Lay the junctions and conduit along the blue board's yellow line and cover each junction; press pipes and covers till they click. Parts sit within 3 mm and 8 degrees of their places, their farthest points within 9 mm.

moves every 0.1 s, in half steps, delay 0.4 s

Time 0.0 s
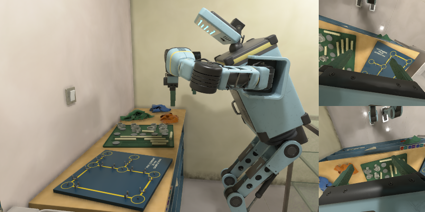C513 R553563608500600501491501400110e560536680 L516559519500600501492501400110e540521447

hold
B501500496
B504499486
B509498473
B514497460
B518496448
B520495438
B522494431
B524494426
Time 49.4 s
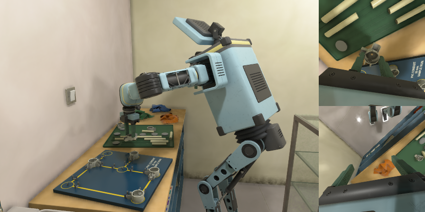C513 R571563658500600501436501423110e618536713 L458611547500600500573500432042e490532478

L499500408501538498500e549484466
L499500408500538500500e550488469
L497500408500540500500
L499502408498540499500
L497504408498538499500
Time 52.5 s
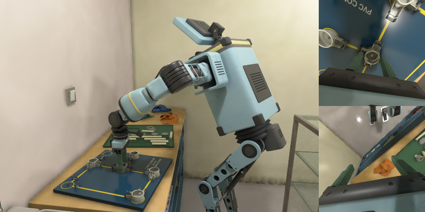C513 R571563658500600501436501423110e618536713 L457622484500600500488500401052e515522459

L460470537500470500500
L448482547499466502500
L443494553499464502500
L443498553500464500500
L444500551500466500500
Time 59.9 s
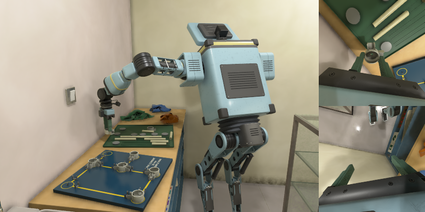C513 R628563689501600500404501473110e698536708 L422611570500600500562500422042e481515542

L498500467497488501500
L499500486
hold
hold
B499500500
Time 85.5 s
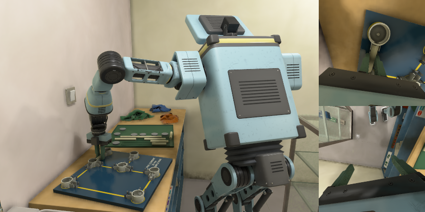C513 R615563596501600500403501476110e686536613 L426626510500600500595500469015e454513468

hold
L500508500
L500516500
L500522500
L500522500
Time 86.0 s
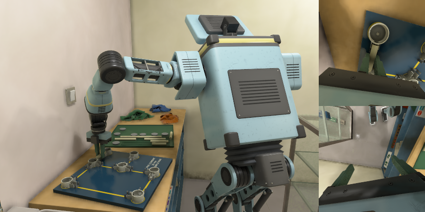C513 R615563596501600500403501476110e686536613 L426625510500600500595500469015e455513467

L500526500
L500528500
hold
L500526500
L500512500
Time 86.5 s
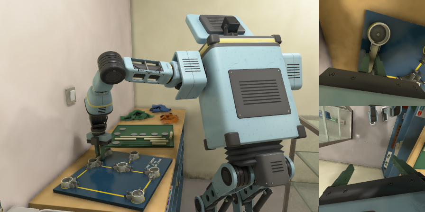C513 R616563596500600500403500476110e686536612 L426626510500600501595500469015e454514468

L500496500
L500490500
L500488500
L500492500
hold
hold
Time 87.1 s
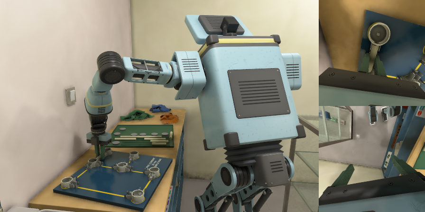C513 R615563596501600500403501476110e686536613 L426626510500600500595500469015e454513468

hold
hold
L500500500500500500510
L500500500500500500508
hold
hold
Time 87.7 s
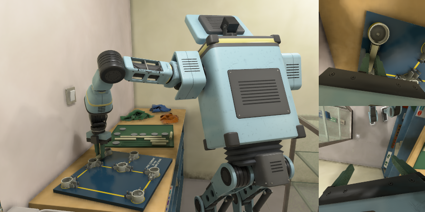C513 R615563596501600500403501476110e686536613 L426625510500600500595500469015e455512467

L500492500
L500478500
L501476498500500500486
L501486498
hold
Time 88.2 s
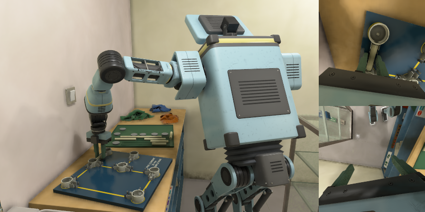C513 R615563596501600500403501476110e686536613 L426625510500600500595500469024e455512467

hold
L500508500
L500518500
L500526500e492518507
L500532500
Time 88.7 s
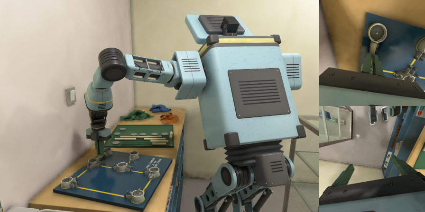C513 R615563596501600500403501476110e686536612 L426621510500600500595500469007e456510465

L500538500
hold
L500530500
L500514500
L500504500
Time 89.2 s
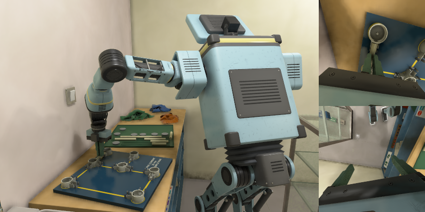C513 R616563596500600500403500476110e686536612 L426622510499600501595501469007e456512466

L500500500
L500498500
hold
hold
hold
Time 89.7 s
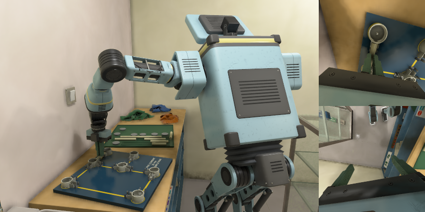C513 R616563596501600500403501476110e686536612 L426622510500600500595500469007e456511466

L498500499500500500515
hold
L500500500
hold
L500496500
L500486500
L500476500
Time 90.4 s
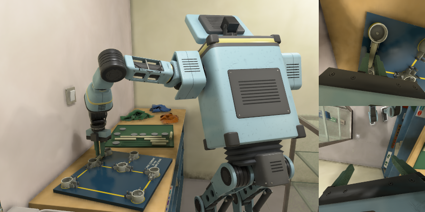C513 R615563596501600500403501476110e686536612 L426622510500600500595500469022e456511465

L500468500
L510468515500508500500
L529476542500520500500e501500498
L544486564500532500500
L552494578500538500500
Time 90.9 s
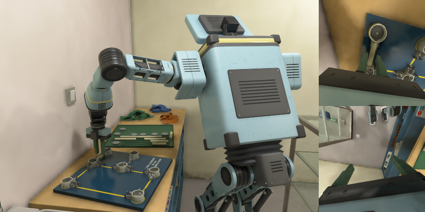C513 R615563596501600500403501476110e686536612 L426619510500600500595500469022e457510464

L555498582498538499500
L555500582500538500500
L557500583500538500500
L557502583501540498500
L555502582501540498500
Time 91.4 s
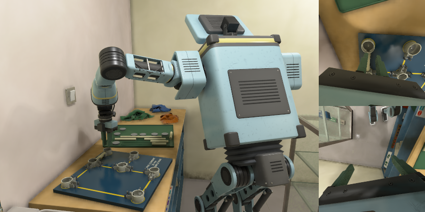C513 R615563596501600500403501476110e686536612 L435613522500600500587500450022e456510466

L555502582500538500500
L555500582500538500500
L557500583500540500500
L557500583500538500500
L558502581500538500500
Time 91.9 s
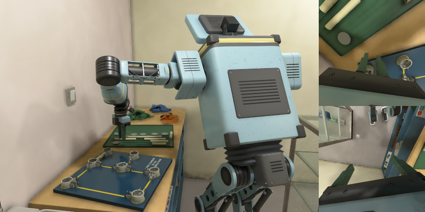C513 R615563596501600500403501476110e686536612 L450613544500600500563500422022e449518478

L555504582500538500500
L555506582500540500500e498546589
L553514576501538498500e505544585
L547526568501534498500e509542577
L535534548498528499500
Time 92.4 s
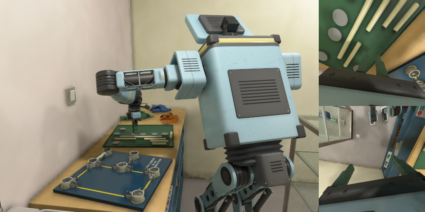C513 R615563596501600500403501476110e686536612 L465613566500600500531500405022e444532496

L517530526500518500500
L507520508502510501500
L500510500
hold
hold
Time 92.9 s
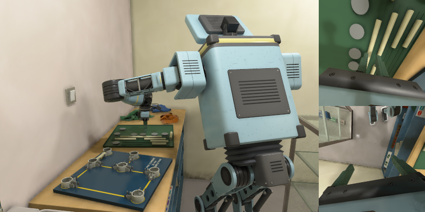C513 R615563596501600500403501476110e686536612 L478618585500600499499499400022e445544517

L500500500
L501504498
L501510498500498500500
L501520498498496499500
L501528498
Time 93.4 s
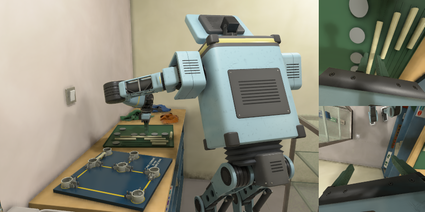C513 R615563596501600500403501476110e686536612 L479621586500600500494500400022e446546519

L501528498
L500522500
L500512500
hold
L500500500
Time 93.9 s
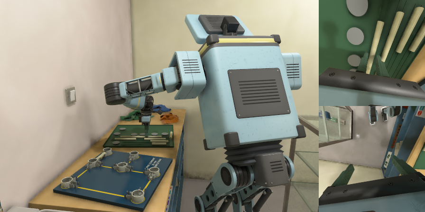C513 R615563596501600500403501476110e686536612 L479626585500600499496499400022e446547519

L500500500502500501484
hold
L500500500500500500500
hold
hold
hold
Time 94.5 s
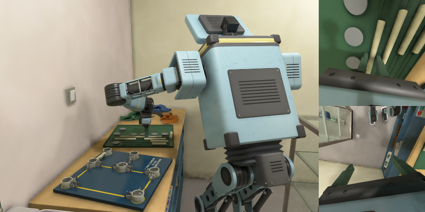C513 R615563596501600500403501476110e686536612 L479628585500600500496500400017e447549519

L500482500
L498462499500502500500
L487446490500516500500
L474444476498530499500
L459456463499536497500
L447474452500536500500
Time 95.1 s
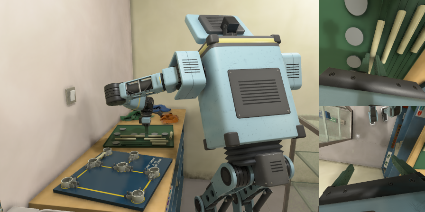C513 R615563596501600500403501476110e686536612 L479627585500600500496500400015e446548519

L438488447500536500500
L438494447498538499500
L438498447498538499500
L439500445500538500500
L439500445500536500500
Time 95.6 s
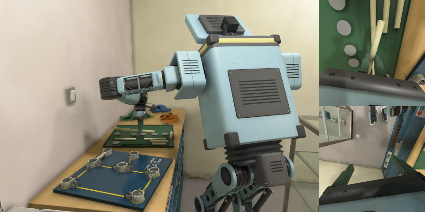C513 R615563596501600500403501476110e686536612 L469614577500600500468500405015e444539508

L439500445500536500500
L438500447500538500500
L438500447498538499500
L442500449498536499500
L449500453500532500500e511482465
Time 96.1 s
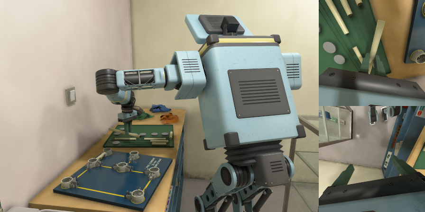C513 R615563596501600500403501476110e686536612 L453614562500600500438500422015e444530493

L462500465500524500500
L475498479500516500500
L487500490499508502500
L497500498
hold
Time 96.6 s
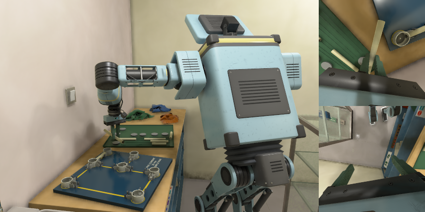C513 R615563596501600500403501476110e686536612 L437614549501600500416501445015e447522482

hold
hold
B500500506
B501499517
B501498531
B501498542
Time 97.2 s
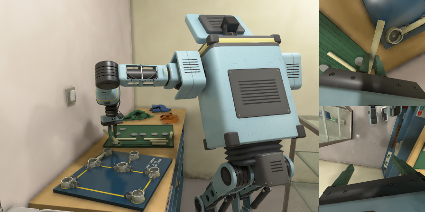C513 R615563596501600500403501476110e686536612 L435614547500600500414500449015e448522481

B501497552
B501497561
B502496568
B502496573
B502496577
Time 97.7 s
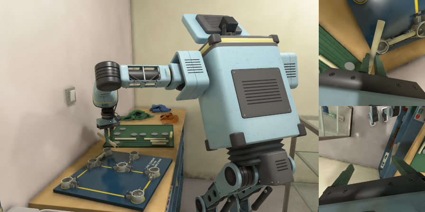C513 R607563599501600500406501466110e677536620 L432614532500600500419500441015e451522469

B502496579
B502496577
B502496573
B502497568
B501497562
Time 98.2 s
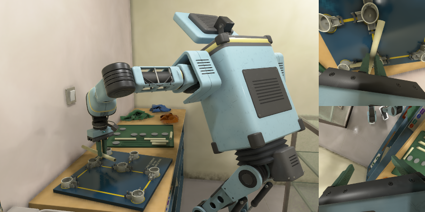C513 R586563601501600500416501445110e647536640 L433614495500600500435500424015e467522436

B501497554
B501498543
B501499531
B501499519
hold
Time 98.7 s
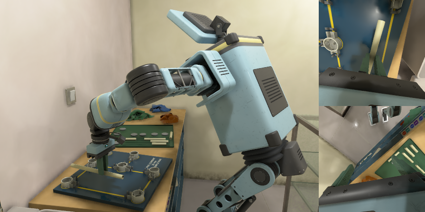C513 R561563597501600501436501423110e612536651 L445614452500600500460500408015e492522407

hold
hold
hold
L501502498
L505508496500498500500
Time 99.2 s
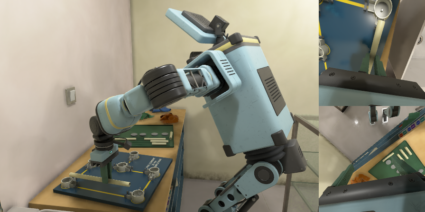C513 R555563595500600501442501418110e597536653 L450614440500600500468500405015e503522398

L509514492
L509518492500498500500
L505520496500498500500
L503522499
L500524500
L500524500
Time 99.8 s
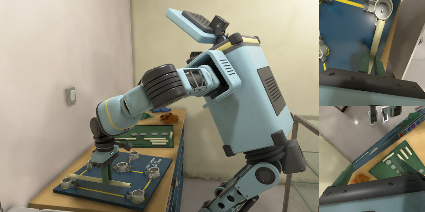C513 R555563595500600501442501418110e598536653 L451616439500600500468500405015e503521398

L500524500
L500518500
L500510500500500500510
L500504500500500500508
L500502500
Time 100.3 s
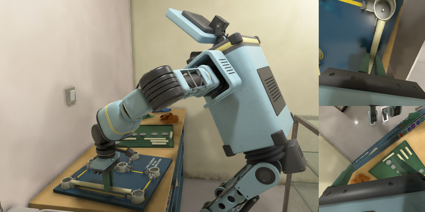C513 R555563595500600501442501418110e598536653 L452622439500600500469500405015e501523399

hold
L500496500
L500484500
L500474500
L500480500
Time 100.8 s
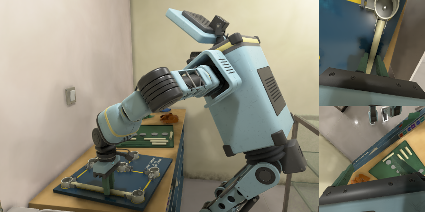C513 R555563595500600501442501418110e598536653 L452624439500600500469500405023e500524399

hold
hold
L500500500500500500486
hold
hold
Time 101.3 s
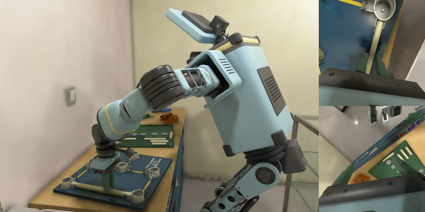C513 R555563595500600501442501418110e597536653 L452621439500600500469500405023e502522399

hold
L500502500
L500512500
L500524500
L500528500
L501536498
